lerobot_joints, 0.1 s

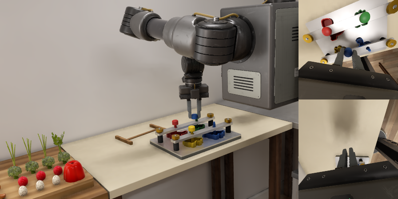R joints 106 32 -115 120 -70 4 71, 456 -224 992, 0 0 -100, -97 -26 0, 7. L joints 101 6 -111 117 -68 0 -12, 407 60 961, 1 1 -100, -52 -86 -1, 25. Torso joints 791. Base. Camera -558 850 1347, 83 -50 -24, -53 -84 -8
{"right_j1.pos": 106.2, "right_j2.pos": 31.9, "right_j3.pos": -114.8, "right_j4.pos": 119.6, "right_j5.pos": -69.5, "right_j6.pos": 4.2, "right_j7.pos": 70.6, "right_grip.pos": 7, "left_j1.pos": 100.9, "left_j2.pos": 6.0, "left_j3.pos": -111.3, "left_j4.pos": 117.3, "left_j5.pos": -67.8, "left_j6.pos": 0.4, "left_j7.pos": -11.6, "left_grip.pos": 23, "t1.pos": 790.5, "forward.pos": 0.0, "left.pos": 0.0, "turn_left.pos": 0.0}

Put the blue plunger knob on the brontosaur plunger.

{"right_j1.pos": 106.2, "right_j2.pos": 31.8, "right_j3.pos": -114.8, "right_j4.pos": 119.6, "right_j5.pos": -69.6, "right_j6.pos": 4.3, "right_j7.pos": 70.6, "right_grip.pos": 8, "left_j1.pos": 100.0, "left_j2.pos": -0.3, "left_j3.pos": -109.3, "left_j4.pos": 116.8, "left_j5.pos": -68.4, "left_j6.pos": 0.3, "left_j7.pos": -5.2, "left_grip.pos": 17, "t1.pos": 790.4, "forward.pos": 0.0, "left.pos": 0.0, "turn_left.pos": 0.0}
